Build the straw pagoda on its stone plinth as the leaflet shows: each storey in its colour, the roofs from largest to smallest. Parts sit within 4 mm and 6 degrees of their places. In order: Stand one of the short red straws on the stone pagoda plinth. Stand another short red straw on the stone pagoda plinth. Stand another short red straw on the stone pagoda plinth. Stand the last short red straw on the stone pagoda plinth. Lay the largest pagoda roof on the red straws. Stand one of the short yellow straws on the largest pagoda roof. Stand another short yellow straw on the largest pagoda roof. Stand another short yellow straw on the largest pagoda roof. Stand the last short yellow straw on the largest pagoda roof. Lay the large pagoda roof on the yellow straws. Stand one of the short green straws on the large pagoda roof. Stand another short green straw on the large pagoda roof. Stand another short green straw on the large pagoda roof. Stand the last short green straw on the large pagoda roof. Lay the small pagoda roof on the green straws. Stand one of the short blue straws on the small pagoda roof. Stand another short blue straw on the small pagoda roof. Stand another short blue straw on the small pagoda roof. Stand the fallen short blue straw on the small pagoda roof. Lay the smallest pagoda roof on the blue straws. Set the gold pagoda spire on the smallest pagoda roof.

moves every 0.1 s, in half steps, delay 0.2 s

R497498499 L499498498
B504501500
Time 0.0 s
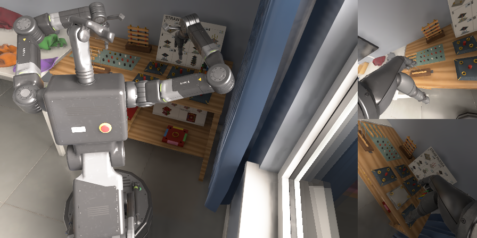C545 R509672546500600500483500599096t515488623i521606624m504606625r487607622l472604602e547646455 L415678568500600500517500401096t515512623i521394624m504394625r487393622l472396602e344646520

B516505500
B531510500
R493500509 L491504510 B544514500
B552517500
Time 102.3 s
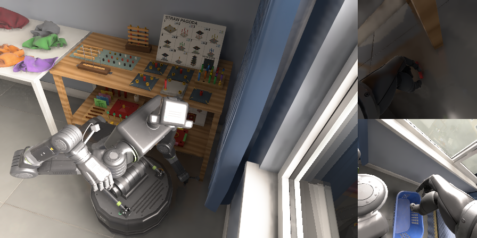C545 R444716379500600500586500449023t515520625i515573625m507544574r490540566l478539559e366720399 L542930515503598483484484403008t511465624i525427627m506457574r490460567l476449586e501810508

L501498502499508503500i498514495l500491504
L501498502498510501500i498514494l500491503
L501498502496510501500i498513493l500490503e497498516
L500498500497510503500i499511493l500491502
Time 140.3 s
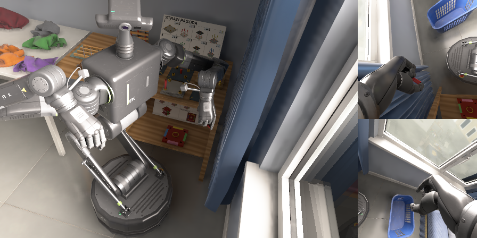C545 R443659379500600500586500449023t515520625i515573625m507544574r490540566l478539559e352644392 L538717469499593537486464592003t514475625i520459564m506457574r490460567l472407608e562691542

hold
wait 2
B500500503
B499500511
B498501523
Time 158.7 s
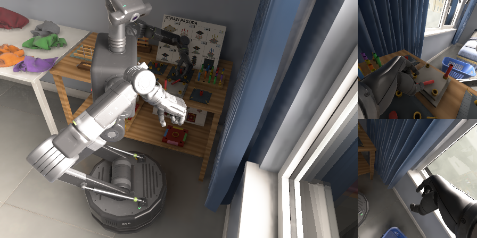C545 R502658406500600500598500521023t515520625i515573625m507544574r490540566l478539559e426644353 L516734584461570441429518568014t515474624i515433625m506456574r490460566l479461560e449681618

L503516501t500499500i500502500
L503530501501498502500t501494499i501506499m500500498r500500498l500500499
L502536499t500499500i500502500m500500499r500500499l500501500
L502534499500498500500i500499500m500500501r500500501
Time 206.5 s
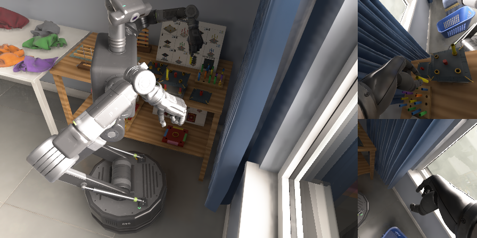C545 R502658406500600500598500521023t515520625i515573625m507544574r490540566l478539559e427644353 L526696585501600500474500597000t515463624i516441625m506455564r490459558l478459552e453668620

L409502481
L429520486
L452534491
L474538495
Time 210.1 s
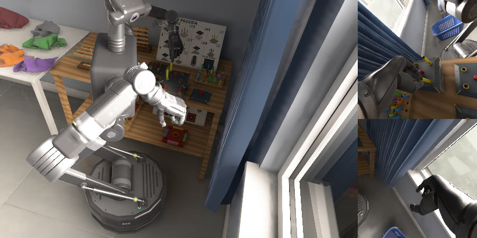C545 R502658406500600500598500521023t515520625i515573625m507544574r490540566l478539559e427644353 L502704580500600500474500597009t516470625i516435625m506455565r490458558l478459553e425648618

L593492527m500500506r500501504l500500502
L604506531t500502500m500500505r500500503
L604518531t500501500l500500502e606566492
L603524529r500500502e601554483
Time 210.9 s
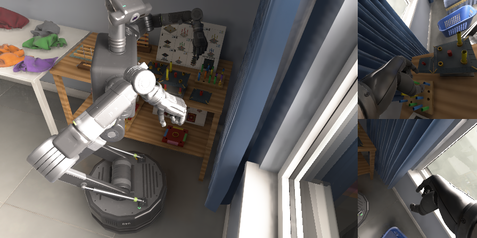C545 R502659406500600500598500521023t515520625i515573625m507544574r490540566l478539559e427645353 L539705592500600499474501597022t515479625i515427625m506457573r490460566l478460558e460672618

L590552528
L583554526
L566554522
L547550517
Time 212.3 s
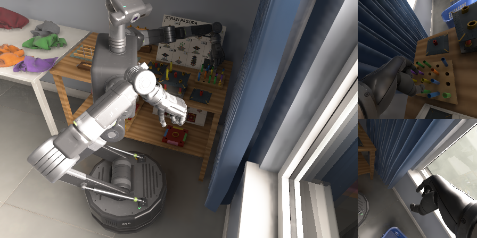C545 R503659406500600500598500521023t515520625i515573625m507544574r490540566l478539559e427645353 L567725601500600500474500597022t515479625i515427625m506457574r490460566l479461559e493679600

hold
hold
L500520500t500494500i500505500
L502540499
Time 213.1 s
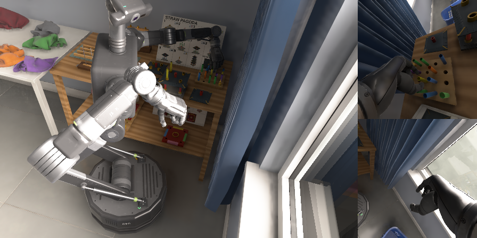C545 R503659406500600500598500521023t515520625i515573625m507544574r490540566l478539559e427645353 L567732601500600500474500597014t515474625i515432625m506457574r490460566l479461559e494681599

Lt500496500i500505500
Lt500495500i501505500
Lt500495500i501506500
Lt500495500i501506500
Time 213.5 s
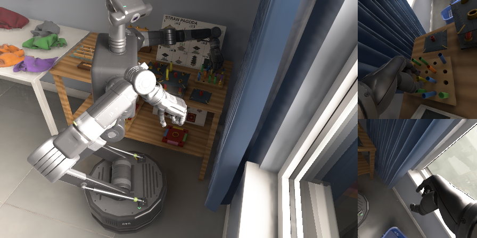C545 R503659406500600500598500521023t515520625i515573625m507544574r490540566l478539559e427645353 L567733601500600500474500597006t515468625i515438626m506457574r490460566l479461559e494681599

L500496500i500504500
L500482500t500495498i500504498m500500499
L499464498t501492497i501507497m500500497r500500497l500500498
L491438493e481478522
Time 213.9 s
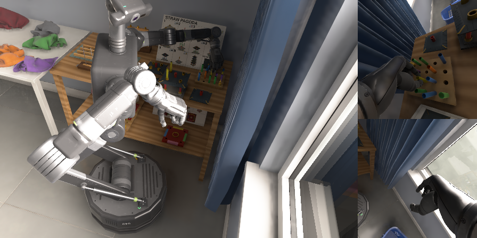C545 R503659406500600500598500521023t515520625i515573625m507544574r490540566l478539559e427645353 L567732601500600500474500597001t515465625i516441626m506457574r490460566l479461559e494681599

L481422484t501491498i502509498m500500497r500500497l501500497
L463416469m500500497r500500497
L446420454m500500497l501499498
L435428446m500500497r500500497l500500498
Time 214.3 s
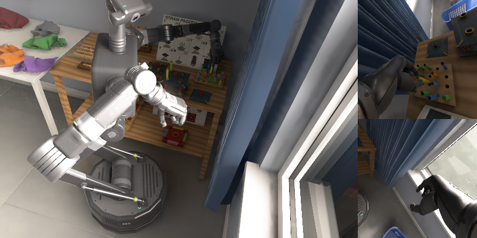C545 R503659406500600500598500521023t515520625i515573625m507544574r490540566l478539559e427644353 L564719598500600500474500597000t515464624i516442626m506457571r491460563l479461557e490678603

L432436438
L428444435i500508497m500500497r499499498l500500498
L425448432e439480530
L423454433e440476527
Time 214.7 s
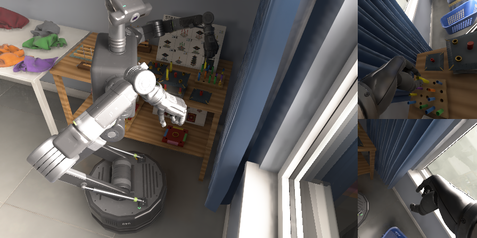C545 R503659406500600500598500521023t515520625i515573625m507544574r490540566l478539559e427644353 L551705587500600500474500597000t515464625i517442626m507457568r491460560l479461554e476676612

L423462431m500499498r500499499l500499499
L419470428
L419478428
L423492431r500499499l500499499
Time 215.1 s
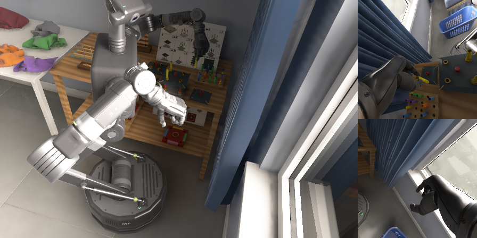C545 R502659406500600500598500521023t515520625i515573625m507544574r490540566l478539559e427645353 L535696572500600500474500597000t515464625i516442626m507456565r490459558l479460553e464672617

L432508438
L450526453
L469538469
L486538486
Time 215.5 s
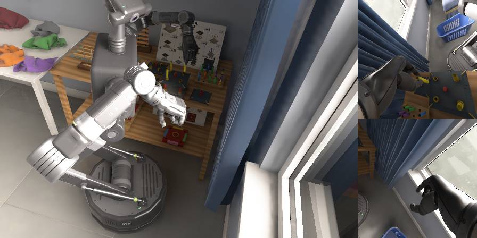C545 R502658405500600500598500521023t515520625i515573625m507544574r490540566l478539559e427645353 L519695558500600500474500597001t515464625i516442626m507455564r490458557l478459552e453668620

L496530495
hold
L502504499
hold
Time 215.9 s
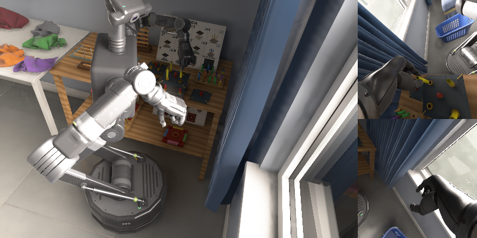C545 R502659406500600500598500521023t515520625i515573625m507544574r490540566l478539559e427645353 L516703555500600500474500597001t515464625i516442626m507455564r490458557l478459552e449668620

hold
hold
L503500501
L504500500
L504500500
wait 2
L502512499
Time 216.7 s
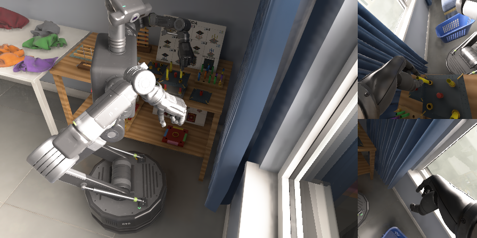C545 R502658406500600500598500521023t515520625i515573625m507544574r490540566l478539559e427645353 L516703555500600500474500597001t515464625i516442626m507455564r490458557l478459552e449668620

L502522499
L502526499
L503520501
L503516501
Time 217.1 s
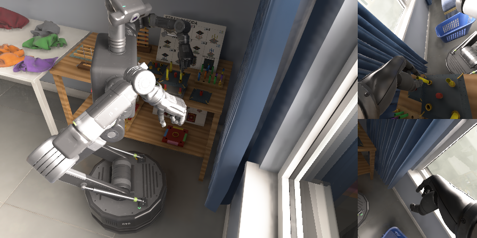C545 R502659405500600500598500521023t515520625i515573625m507544574r490540566l478539559e427645353 L516706555500600500474500597001t515464625i516442626m507455564r490458557l478459552e449668620

L503512501
L502508499
hold
hold
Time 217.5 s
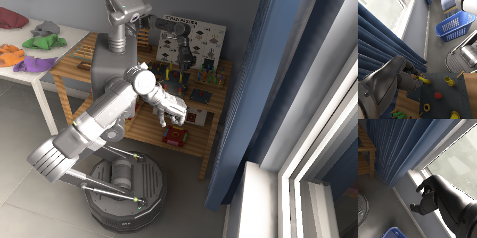C545 R502658406500600500598500521023t515520625i515573625m507544574r490540566l478539559e427645353 L516709555500600500474500597001t515464625i516442626m507455564r490458557l478459552e448669620

hold
L503504501t501496499i501504499
L503510501t499500500i500501500
Lt500501500i500499500
Lt500502500i500498500
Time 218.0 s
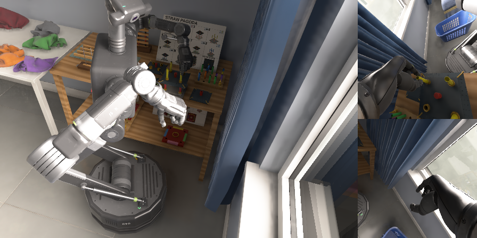C545 R502658405500600500598500521023t515520625i515573625m507544574r490540566l478539559e427645353 L516710555500600500474500597001t515465625i516442626m507455564r490458557l478459552e448669620

L502482499t501502500
L503464501t500503500i499497500
L514450508500496500500t500507500i499493500m500500502r500501502l500501501
L530448518500492500500t500512499i499488499m500499504r500501504l501502505
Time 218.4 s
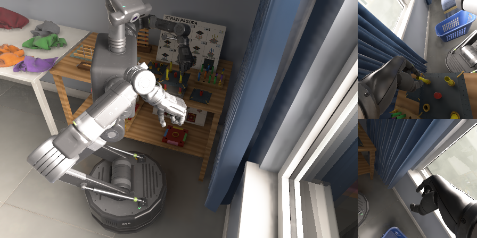C545 R502658406500600500598500521023t515520625i515573625m507544574r490540566l478539559e427645353 L516708555500600500474500597005t515467625i516440626m507455564r490458557l478459552e448669620

L558460534500488500500i500489499m500500505
L582476548501486502500l500501503e550512492
L596494556501482502500r500500502l500500502e557516487
L602506560500480500500m500501505r500500502l500500502
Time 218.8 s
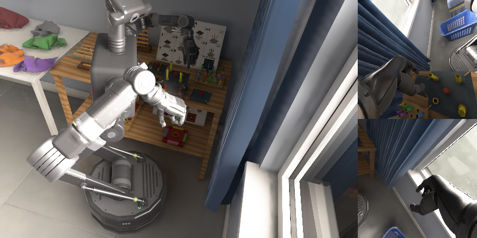C545 R502658405500600500598500521023t515520625i515573625m507544574r490540566l478539559e427645353 L524699560500600500468500595021t515478624i515428625m507455569r490459561l479461556e453670620

L602518562500478500500
L599526559502478499500r500500502l500500502
L599532559502476499500r500500502
L599536559502476499500
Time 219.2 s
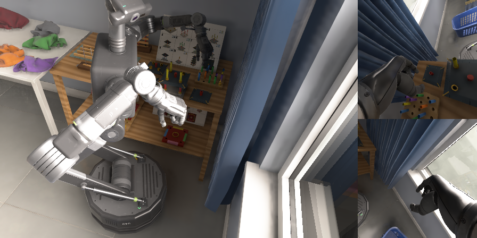C545 R502659406500600500598500521023t515520625i515573625m507544574r490540566l478539559e427645353 L545701573499600499455501589023t515480624i515427625m507456574r490459563l478461558e465674616

L599542559502476499500r500501501
L597544558501478497500r500501501l501500500
L591550555501480497500
L586554553502480499500
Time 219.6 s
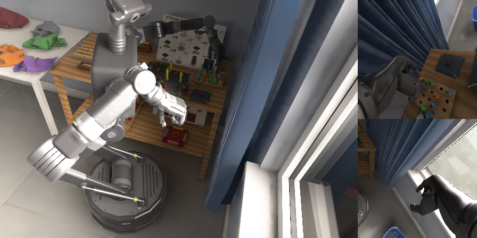C545 R503659406500600500598500521023t515520625i515573625m507544574r490540566l478539559e427645353 L565709585499600499440500580023t515480624i515426625m507456574r490460565l478461559e478678611

L571556542504484499500
L552552530503488497500
L530544518
L514530510502496499500
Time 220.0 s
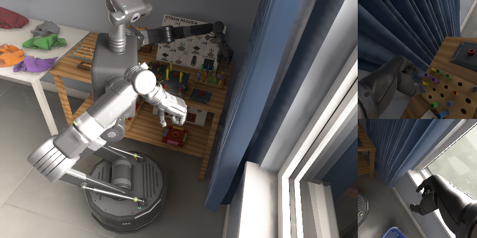C545 R503659406500600500598500521023t515520625i515573625m507544574r490540566l478539559e427645353 L581720594499600499431500572023t515480624i515426625m507456574r490460566l479461559e491679602

L504516505
L501506502
hold
hold
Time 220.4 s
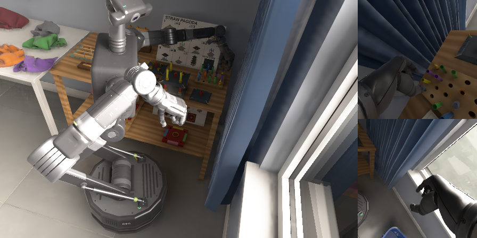C545 R503659406500600500598500521023t515520625i515573625m507544574r490540566l478539559e427645353 L584725596499600500429500571023t515480624i515426625m507456574r490460566l479461559e495680598

hold
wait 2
L498498501e496494506
hold
hold
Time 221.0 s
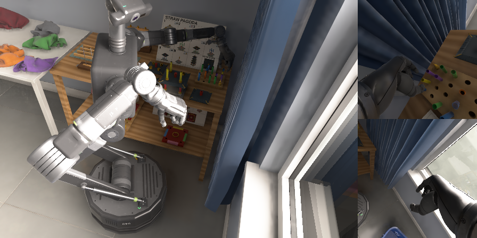C545 R503659406500600500598500521023t515520625i515573625m507544574r490540566l478539559e427645353 L584725596500600500429500571023t515480624i515426625m507456574r490460566l479461559e495681598

hold
L502520499t500498500i500502500
L502538499t500496500i500504500
L500540500
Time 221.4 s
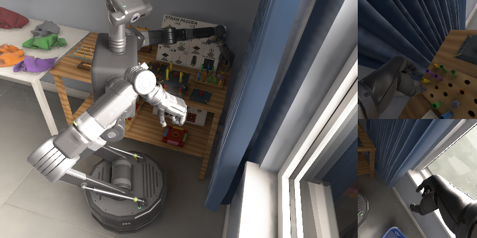C545 R503659406500600500598500521023t515520625i515573625m507544574r490540566l478539559e427645353 L583725597500600500429500571023t515480624i515427625m507456574r490460566l479461559e494680599

L500524500t500496500i500504500
L500514500t500497500i500504500
Lt500497500
Lt500497500i500504500
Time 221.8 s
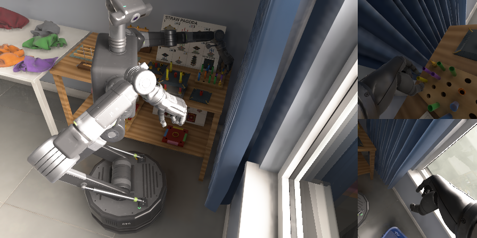C545 R503659406500600500598500521023t515520625i515573625m507544574r490540566l478539559e427645353 L584733596500600500429500571016t515475624i515431625m507456574r490460566l479461559e495683597

Lt500497500i500504500
Lt500497500i500504500
Lt500497500i500504500
Lt500496500i500504500
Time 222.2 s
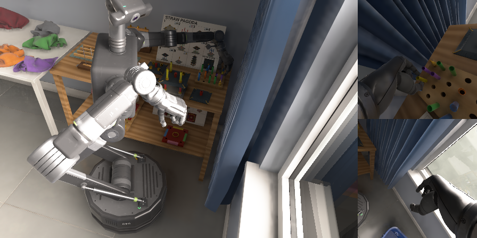C545 R503659406500600500598500521023t515520625i515573625m507544574r490540566l478539559e427645353 L584733596500600500429500571011t515472624i515436625m507456574r490460566l479461559e495683597

Li500504500
Lt499497500i500504500
Lt500496500i501504500
Li501504500
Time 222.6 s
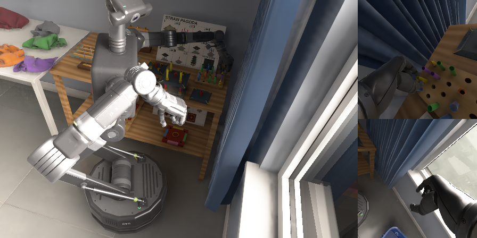C545 R503659406500600500598500521023t515520625i515573625m507544574r490540566l478539559e427645353 L584733596500600500429500571004t515468624i516440625m507456574r490460566l479461559e495683597

Lt500499500i500501500
L500498500t500496498i500505498m500500499r500500499l500500499
L500486500t501494498i501507497m500500497r500500497l500500497
L500468500t500492498i501508498
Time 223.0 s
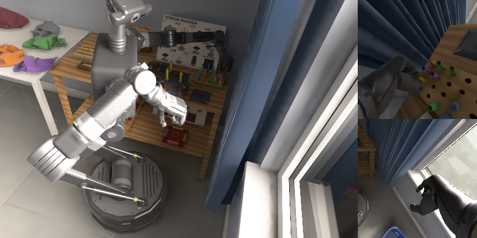C545 R503659406500600500598500521023t515520625i515573625m507544574r490540566l478539559e427645353 L584733596500600500429500571002t515467625i516442626m507456574r490460566l479461559e495683597

L490442495t501493498i501506498m500500497r500500497
L475424490m500500497r500500497l501500498
L452416486i501507498m500500497l501499498
L429420477m500500497r500500497l500499498e427480555
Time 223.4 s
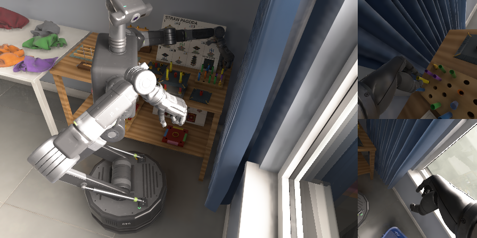C545 R503659406500600500598500521023t515520625i515573625m507544574r490540566l478539559e427645353 L582724596500600500429500571001t515466624i516443625m507456571r490460562l479461557e494681599

L410430472m500500497r500499498l500500498
L403440468
L399448465m500500497r499499498l500499498
L397456464
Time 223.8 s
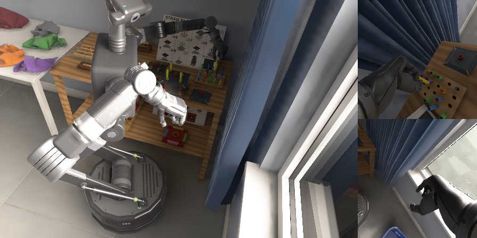C545 R503659406500600500598500521023t515520625i515573625m507544574r490540566l478539559e427644353 L567709591500600501429500570001t515466624i516443626m507456567r491460559l479460554e480677610

L394464463
L392470464m500499499r500498499
L394478463
L399486463
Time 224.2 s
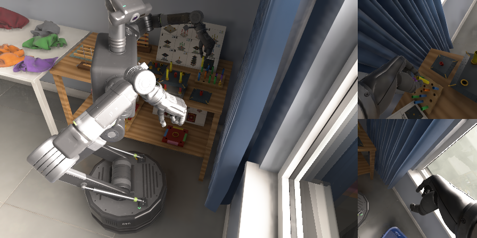C545 R502659406500600500598500521023t515520625i515573625m507544574r490540566l478539559e427645353 L545700583500600501429500570001t515466624i516443626m507456564r490459558l478459552e460672618

L411500469
L431514477
L460524485
L482526492
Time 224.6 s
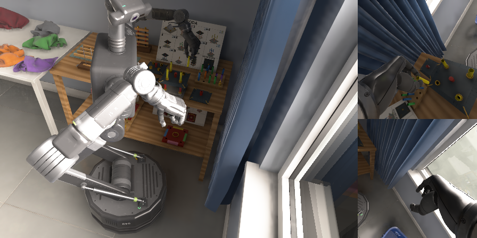C545 R502658406500600500598500521023t515520625i515573625m507544574r490540566l478539559e427644353 L525698576500600501429500570002t515466624i516443626m507455564r490457557l478459552e440660621

L496518500
L501508502
hold
hold
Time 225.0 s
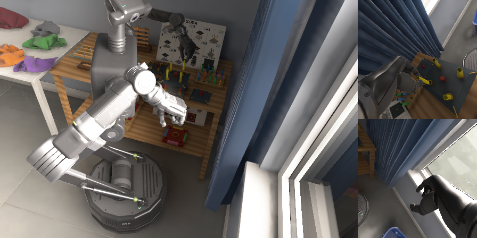C545 R503659406500600500598500521023t515520625i515573625m507544574r490540566l478539559e427644353 L521703575500600500429500571002t515466624i516443626m507455564r490457557l478459552e434656620

hold
hold
L504500500
hold
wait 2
